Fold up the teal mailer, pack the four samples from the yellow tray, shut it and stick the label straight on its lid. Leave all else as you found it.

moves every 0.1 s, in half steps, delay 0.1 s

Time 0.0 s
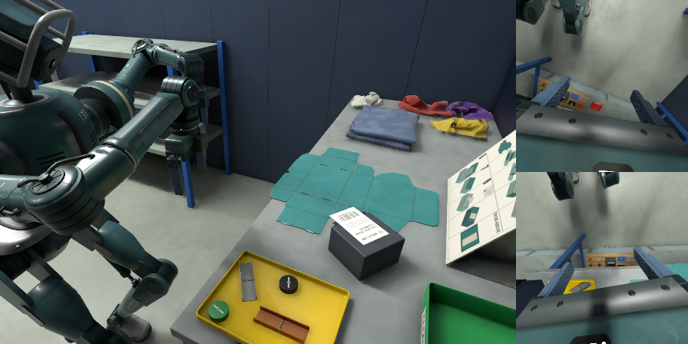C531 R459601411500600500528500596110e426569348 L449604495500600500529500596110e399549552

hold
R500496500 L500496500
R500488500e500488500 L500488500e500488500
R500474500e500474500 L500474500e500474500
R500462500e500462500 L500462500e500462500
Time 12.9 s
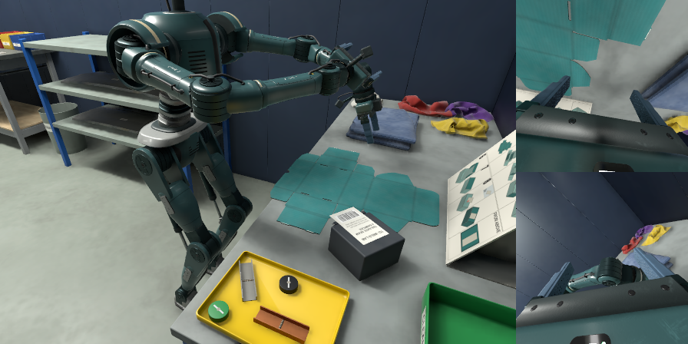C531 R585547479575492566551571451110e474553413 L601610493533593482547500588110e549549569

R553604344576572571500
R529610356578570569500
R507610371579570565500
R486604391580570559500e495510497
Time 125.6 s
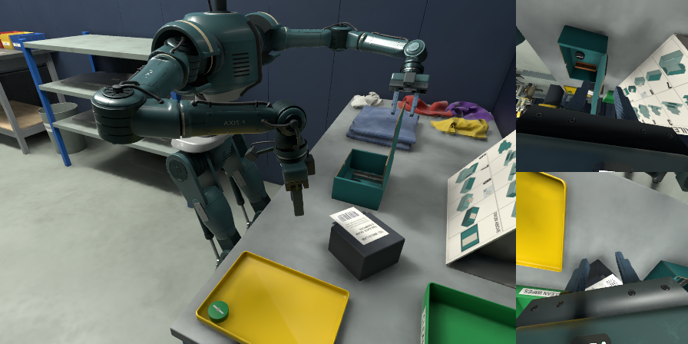C531 R519608389516599502493499600048e436545380 L616587483472577442588497454044e582539571

R416504410498478500500
R416502410498478500500
R418502409500478502500
R418502409500478502500
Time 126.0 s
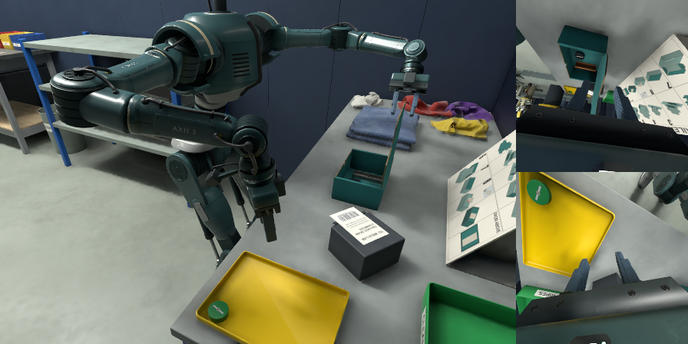C531 R502609369515599504477500597048e421540384 L616587483472577442588496454044e582539571

R421512411500478500500
R421524413500478500500
R424544416500478500500
R429560422498480500500
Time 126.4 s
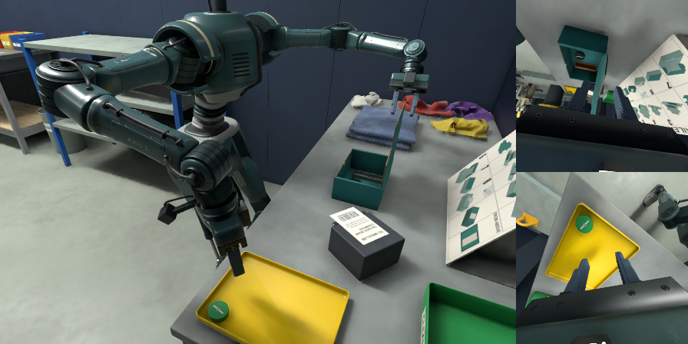C531 R485614350515599507462499593048e417537386 L616587483473577442588496454044e582539571

R447556445498486500500
R475528474
hold
hold
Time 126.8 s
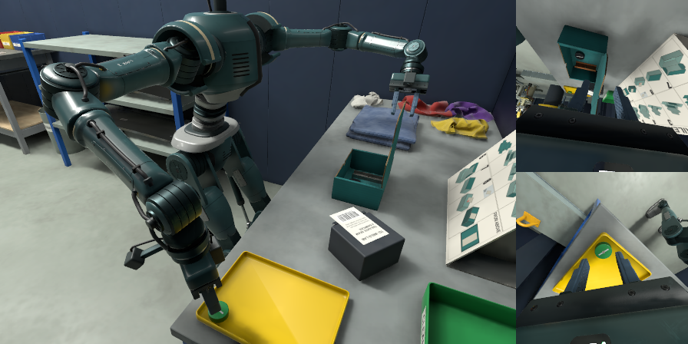C531 R478621343515599507457500590048e418539386 L616587483473577442588496454044e582539571

hold
R513524506
R524548510
R522554510
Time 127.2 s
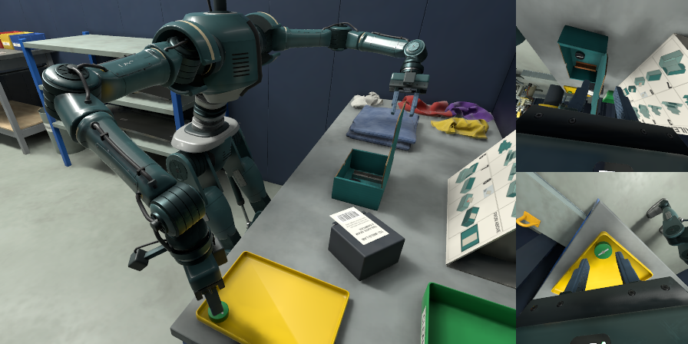C531 R481626344514599507457500590048e420540385 L616587483473577442588496454044e582539571

R516546507
R507538505
R502530502
R500518498
